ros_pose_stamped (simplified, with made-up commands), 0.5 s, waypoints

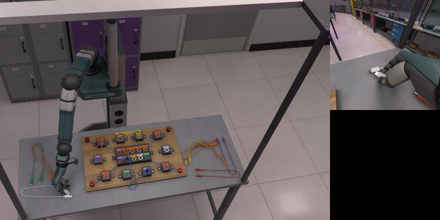R 279 680 16, -29 42 -86, 82 58 0, 5, tips 15 33 124, 16 61 125, 7 45 65. Base. Camera 133 1637 1846, -22 -60 -77, -97 23 10
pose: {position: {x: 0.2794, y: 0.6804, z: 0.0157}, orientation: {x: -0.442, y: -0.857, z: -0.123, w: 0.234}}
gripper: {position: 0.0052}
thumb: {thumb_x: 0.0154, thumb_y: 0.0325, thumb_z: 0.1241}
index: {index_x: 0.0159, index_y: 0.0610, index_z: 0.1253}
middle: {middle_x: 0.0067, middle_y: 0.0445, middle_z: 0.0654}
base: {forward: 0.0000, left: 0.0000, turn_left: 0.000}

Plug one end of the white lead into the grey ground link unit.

pose: {position: {x: 0.2846, y: 0.6821, z: 0.0119}, orientation: {x: -0.497, y: -0.761, z: -0.228, w: 0.349}}
gripper: {position: 0.0000}
thumb: {thumb_x: 0.0165, thumb_y: 0.0435, thumb_z: 0.1209}
index: {index_x: 0.0169, index_y: 0.0514, index_z: 0.1220}
middle: {middle_x: 0.0067, middle_y: 0.0446, middle_z: 0.0640}
